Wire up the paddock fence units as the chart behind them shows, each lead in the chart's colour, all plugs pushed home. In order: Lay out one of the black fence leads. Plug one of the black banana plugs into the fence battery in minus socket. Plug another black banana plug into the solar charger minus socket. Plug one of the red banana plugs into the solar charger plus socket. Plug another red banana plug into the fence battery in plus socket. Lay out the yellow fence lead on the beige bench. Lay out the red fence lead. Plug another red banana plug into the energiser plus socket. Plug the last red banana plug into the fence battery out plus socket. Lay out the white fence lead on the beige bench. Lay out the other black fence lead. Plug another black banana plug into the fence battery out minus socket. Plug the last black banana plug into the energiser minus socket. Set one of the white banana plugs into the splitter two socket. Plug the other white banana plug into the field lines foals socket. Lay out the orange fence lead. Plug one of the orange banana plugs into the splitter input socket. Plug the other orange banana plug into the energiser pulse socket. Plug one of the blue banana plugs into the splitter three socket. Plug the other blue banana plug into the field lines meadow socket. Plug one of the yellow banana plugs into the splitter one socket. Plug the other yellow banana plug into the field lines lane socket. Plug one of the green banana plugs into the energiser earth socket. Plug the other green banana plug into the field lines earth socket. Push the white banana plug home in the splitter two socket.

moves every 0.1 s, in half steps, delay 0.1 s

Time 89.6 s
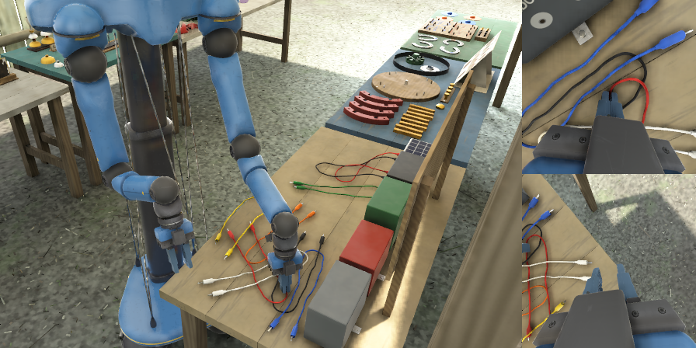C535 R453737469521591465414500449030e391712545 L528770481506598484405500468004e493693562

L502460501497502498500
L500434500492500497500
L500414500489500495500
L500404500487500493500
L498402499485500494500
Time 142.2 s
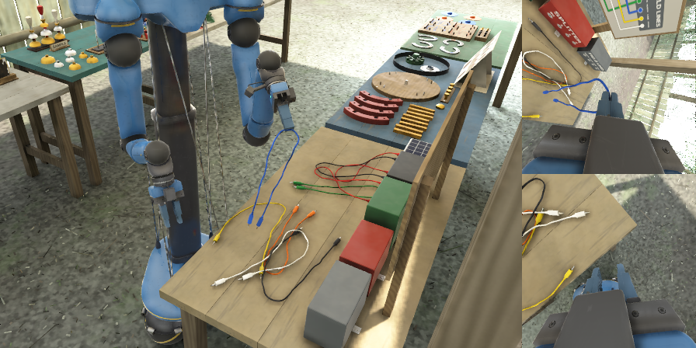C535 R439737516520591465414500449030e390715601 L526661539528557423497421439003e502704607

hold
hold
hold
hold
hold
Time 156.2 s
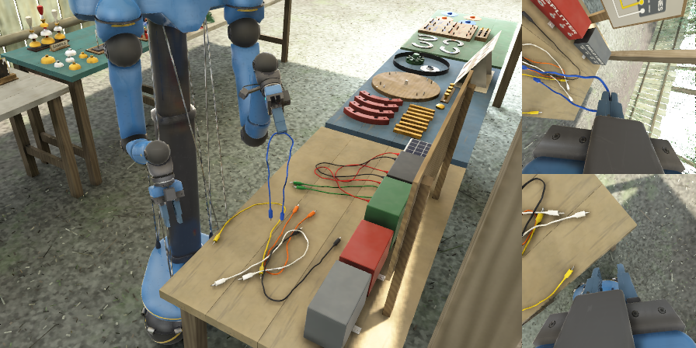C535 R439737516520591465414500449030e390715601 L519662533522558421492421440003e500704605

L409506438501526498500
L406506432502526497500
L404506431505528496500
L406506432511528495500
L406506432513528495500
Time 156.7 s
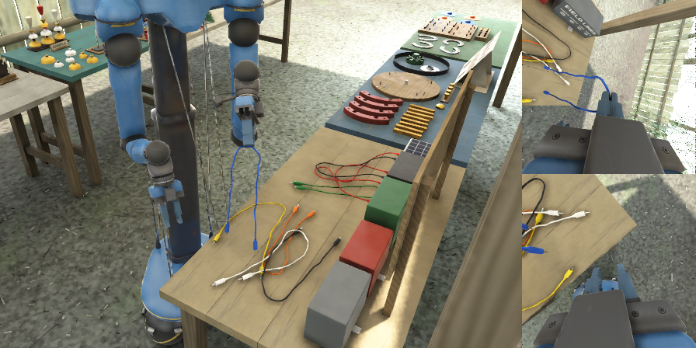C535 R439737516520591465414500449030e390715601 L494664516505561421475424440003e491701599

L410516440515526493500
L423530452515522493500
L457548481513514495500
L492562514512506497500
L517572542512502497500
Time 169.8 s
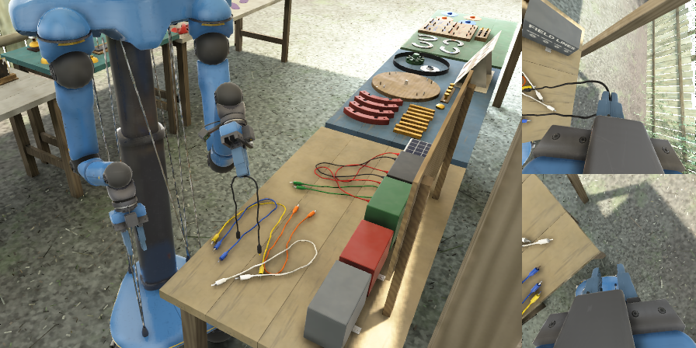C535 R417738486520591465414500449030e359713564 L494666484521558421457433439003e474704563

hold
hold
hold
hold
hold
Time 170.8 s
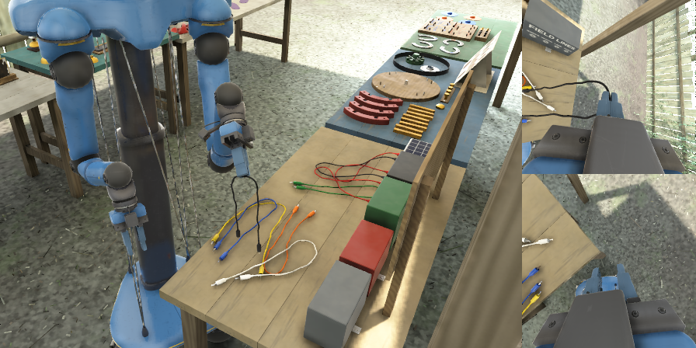C535 R417738486520591465414500449030e359713564 L494666484521558421457433439003e474704563

hold
hold
hold
hold
hold
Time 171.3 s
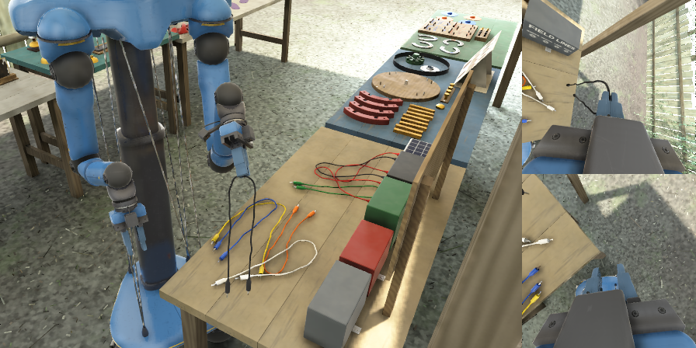C535 R417738486520591465414500449030e359713564 L494666484521558421457433439003e474704563

hold
hold
hold
hold
hold
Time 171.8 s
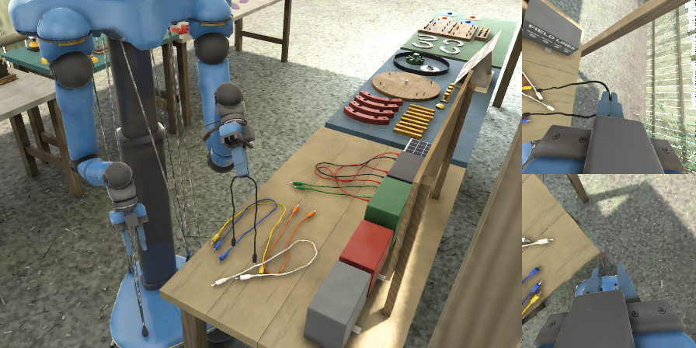C535 R417738486520591465414500449030e359713564 L494666484521558421457433439003e474704563

hold
hold
hold
hold
hold
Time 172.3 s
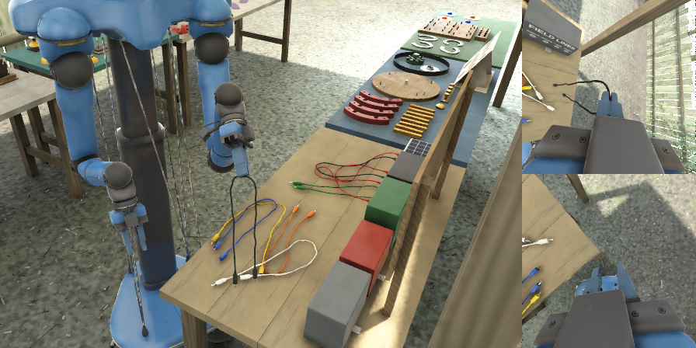C535 R417738486520591465414500449030e359713564 L494666484521558421457433439003e474704563

hold
hold
hold
hold
hold
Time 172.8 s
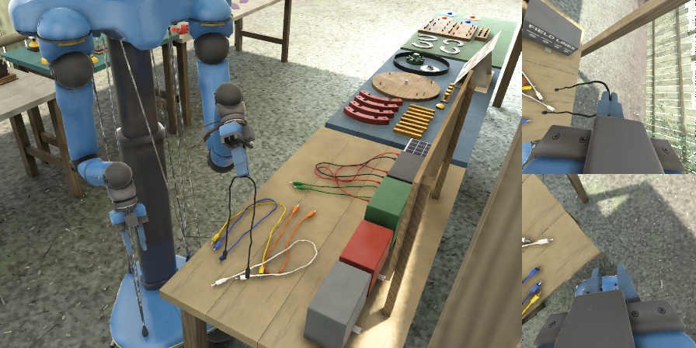C535 R417738486520591465414500449030e359713564 L494666484521558421457433439003e474704563

hold
hold
hold
hold
hold
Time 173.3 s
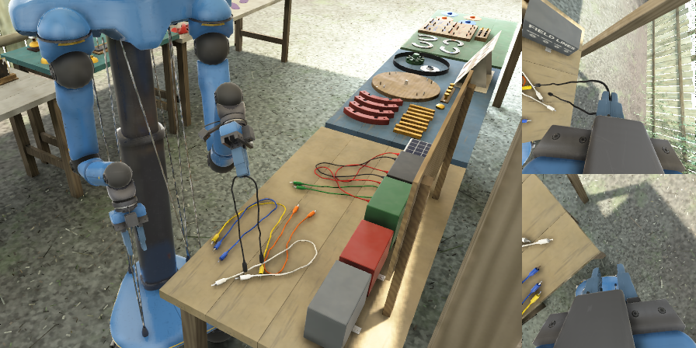C535 R417738486520591465414500449030e359713564 L494666484521558421457433439003e474704563

hold
hold
hold
hold
hold
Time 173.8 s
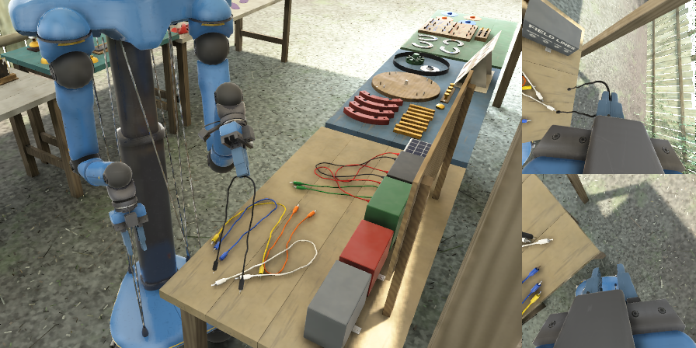C535 R417738486520591465414500449030e359713564 L494666484521558421457433439003e474704563

hold
hold
hold
hold
hold
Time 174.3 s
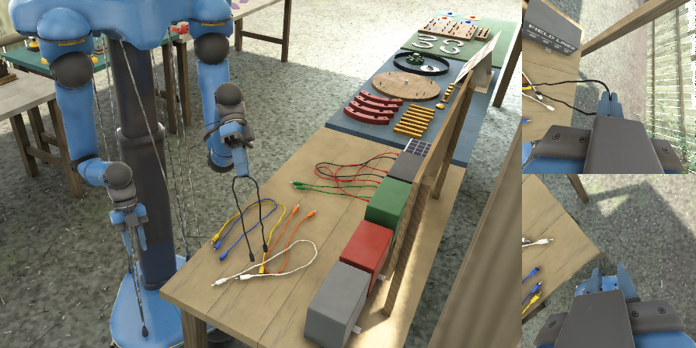C535 R417738486520591465414500449030e359713564 L494666484521558421457433439003e474704563

hold
hold
hold
hold
hold
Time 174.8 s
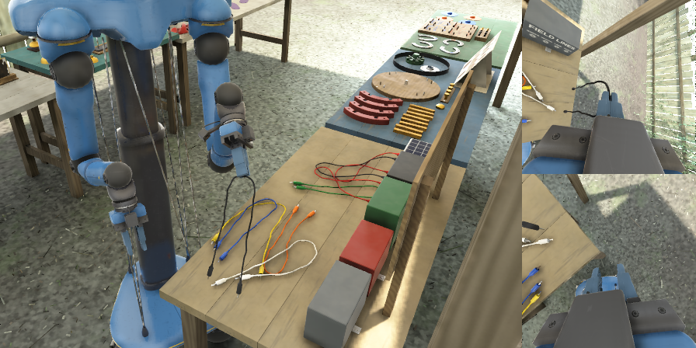C535 R417738486520591465414500449030e359713564 L494666484521558421457433439003e474704563

hold
hold
hold
hold
hold
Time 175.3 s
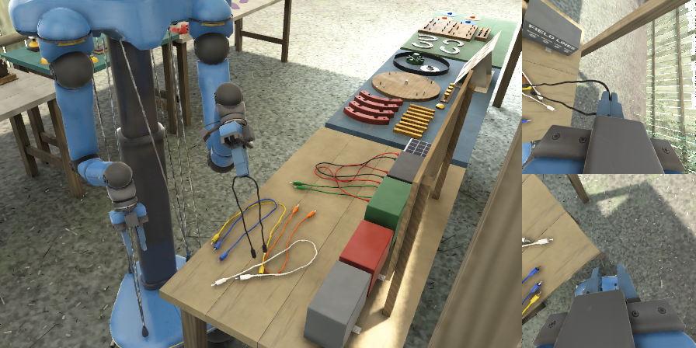C535 R417738486520591465414500449030e359713564 L494666484521558421457433439003e474704563

hold
hold
hold
hold
hold
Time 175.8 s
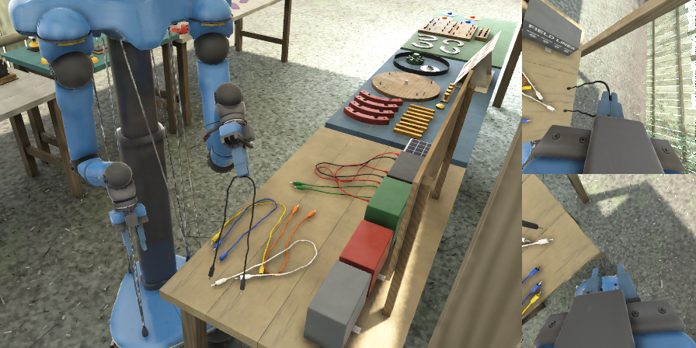C535 R417738486520591465414500449030e359713564 L494666484521558421457433439003e474704563

hold
hold
hold
hold
hold
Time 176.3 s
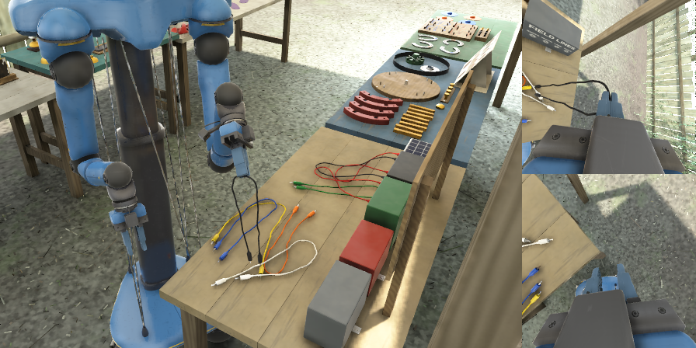C535 R417738486520591465414500449030e359713564 L494666484521558421457433439003e474704563

hold
hold
hold
hold
hold
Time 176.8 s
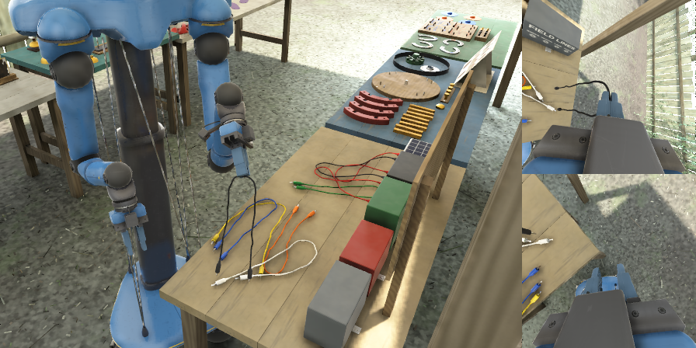C535 R417738486520591465414500449030e359713564 L494666484521558421457433439003e474704563

hold
hold
hold
hold
hold
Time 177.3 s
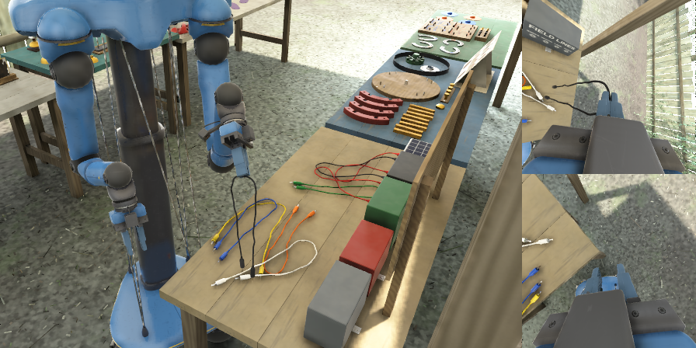C535 R417738486520591465414500449030e359713564 L494666484521558421457433439003e474704563

hold
hold
hold
hold
hold
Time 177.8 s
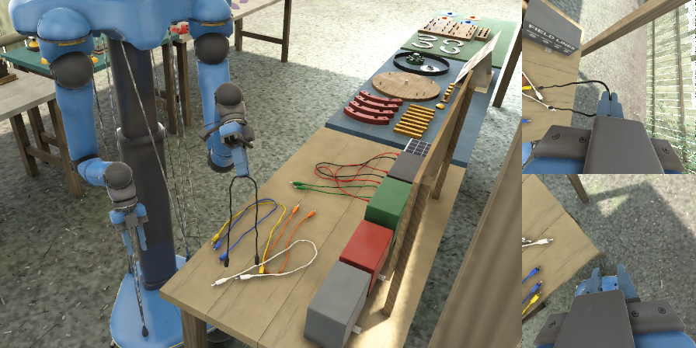C535 R417738486520591465414500449030e359713564 L494666484521558421457433439003e474704563

hold
L519500511501496498500
L543500523501492496500
L563502535500488493500
L579502547503486490500
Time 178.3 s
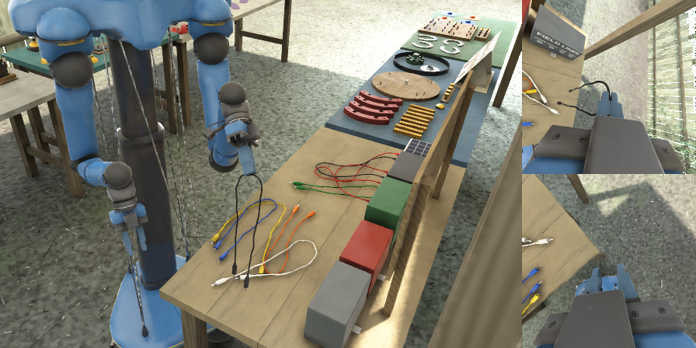C535 R417738486520591465414500449030e359713564 L500666487526557422458434438003e475705564

L590502557505484489500
L596502561505482489500
L599502564507480487500
L598502565507480487500
L594502568508480489500
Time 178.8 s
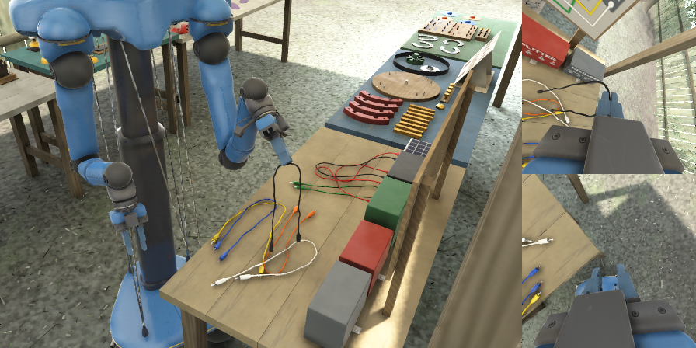C535 R417738486520591465414500449030e359713564 L526667503543557431463441428003e483706570

L595502570508480489500
L594502572508480489500
L591502575510480490500
L586502579511480491500
L583502584511480491500
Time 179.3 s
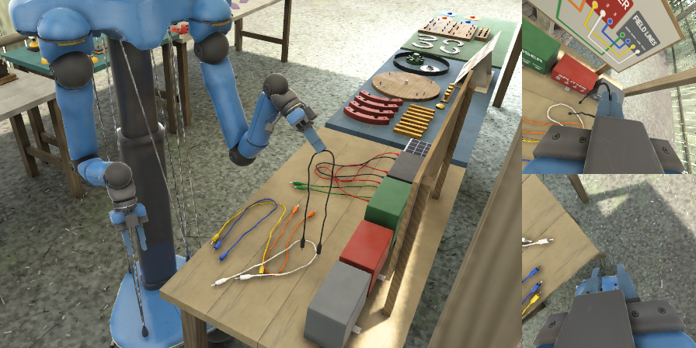C535 R417738486520591465414500449030e359713564 L552668523560557445471451418003e491707578

L578502588512480494500
L576502589512480497500
L572506588514482500500
L564514583515482503500
L549530569514486505500
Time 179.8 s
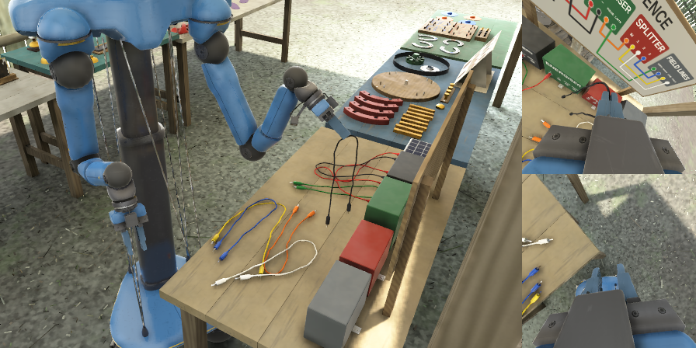C535 R417738486520591465414500449030e359713564 L574670549570562465487463408003e501705585

L531544559513490507500
L513558551513494509500
L501568550513496512500
L496576564515496513500
L495578580518494516500
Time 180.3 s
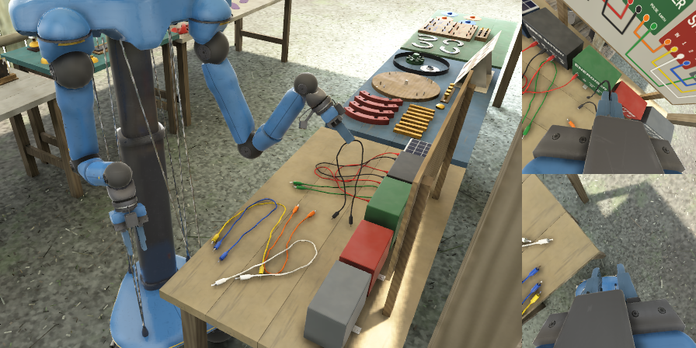C535 R417738486520591465414500449030e359713564 L578684563567571477495473404003e497707591

L494580587518494516500
L494580587517496514500
L494578587515496510500
L494578587514494505500
L494578587513494502500
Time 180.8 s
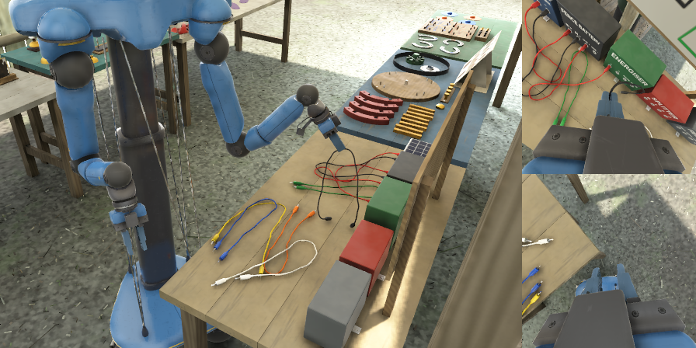C535 R417738486520591465414500449030e359713564 L577706587558581491501488401003e486712600

L494578587514496500500
L494576587513496499500
L494578587513496499500
L496578588514496500500
L497578586514494500500
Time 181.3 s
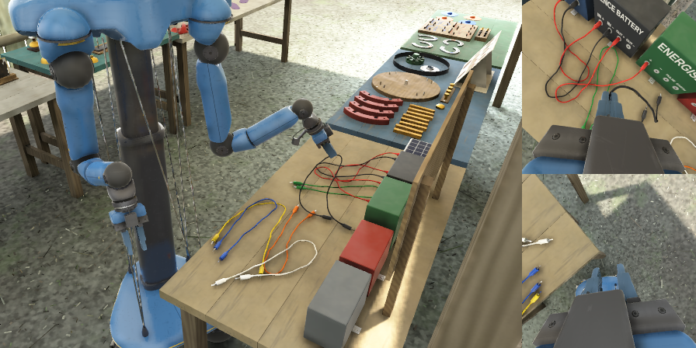C535 R417738486520591465414500449030e359713564 L576730613558582504506501400003e469715605

L495578585513494502500
L496576588513496502500
L496576588513496502500
L497574584512496501500
L495566575510496503500
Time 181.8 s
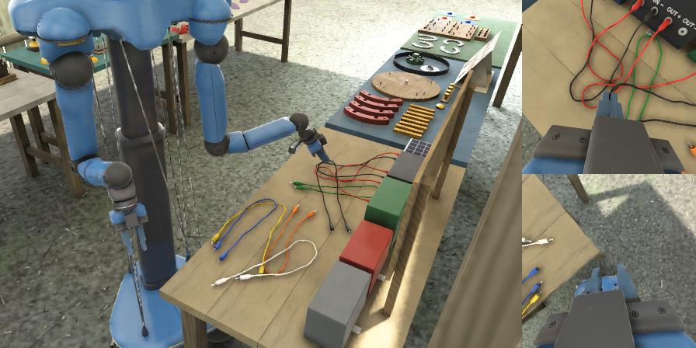C535 R417738486520591465414500449030e359713564 L574752637556582516509513401003e466715605

L498556565510496503500
L499542549
L498530533504498501527
L499514519
hold
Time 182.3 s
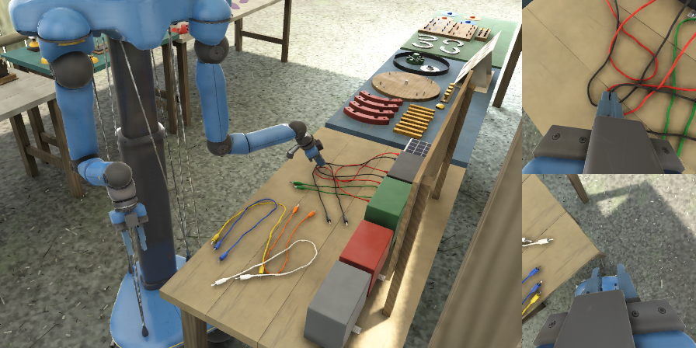C535 R417738486520591465414500449030e359713564 L574763649554581522511518402006e468715606

hold
hold
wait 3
L500500500
L501496498
L501480496499508502500
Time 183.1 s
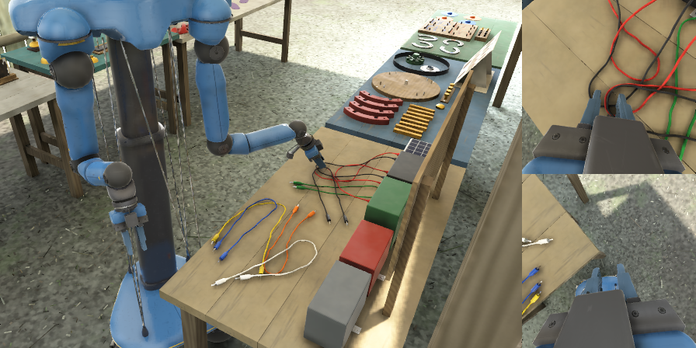C535 R417738486520591465414500449030e359713564 L574762649554581522511519402030e468715606

L502464487497520505500
L509460457494538505500
L514466422493552507500
L517476397494560508500
L521486382496564509500
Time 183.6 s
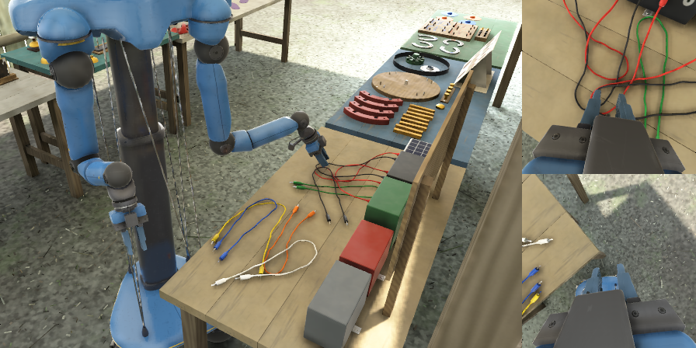C535 R417737486520591465414500449030e359713564 L576754637553585501479514403030e470715607

L521492377496566509500
L519496378497566508500
L519498378499566509500
L517500380499566509500
L516502381500566510500
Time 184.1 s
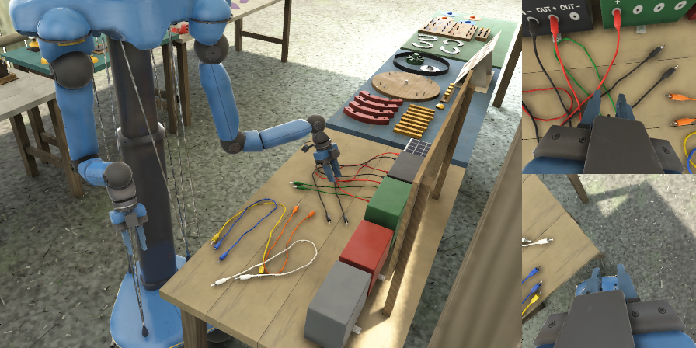C535 R417738486520591465414500449030e359713564 L581752604537588471426509433030e480713607

L516504381502566511500
L517504384503564510500
L514506392503562507500
L511504409503552507500
L508502434504538505500
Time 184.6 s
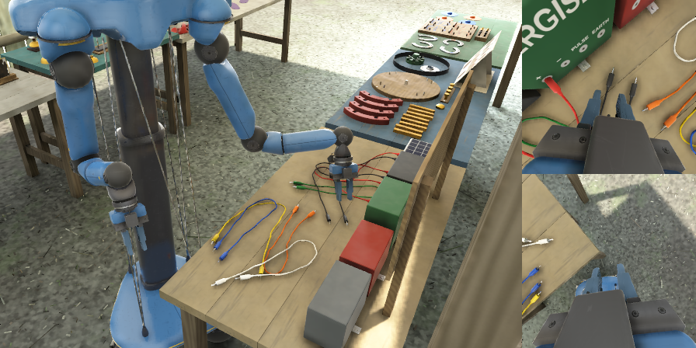C535 R417738486520591465414500449030e359713564 L586754571505591459400502491030e503706601

L503500465502520501500
hold
L500498500
hold
L502502501
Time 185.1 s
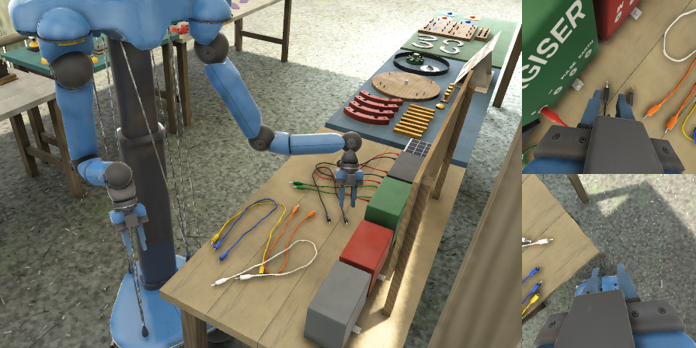C535 R417737486520591465414500449030e359713564 L586754566501592460400501500030e507704599

L503520500499496502500
L503540500499492502500
L503552500499492502500
L503554500500492500500
L502546501500494500500
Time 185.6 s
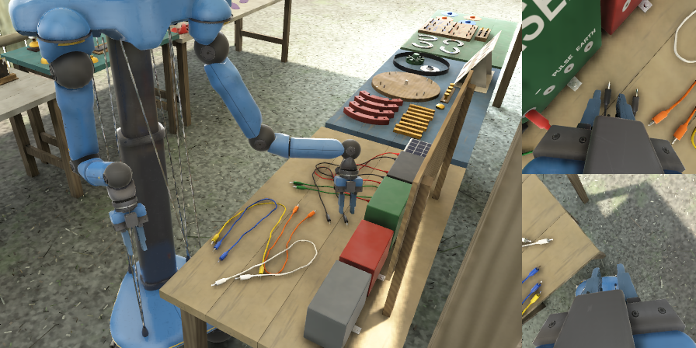C535 R417738486520591465414500449030e359713564 L587763566502591459400500495030e507704599

L500536500500498500470
L500518500
hold
hold
hold
